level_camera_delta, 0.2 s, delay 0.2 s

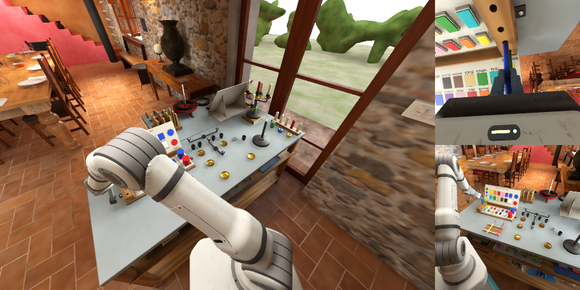R -502 612 423, -36 70 62, -86 0 -50, 12. Base. Camera 745, 0 68 73, 100 0 0

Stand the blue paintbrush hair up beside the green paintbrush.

R500512500500500500488 B500500500
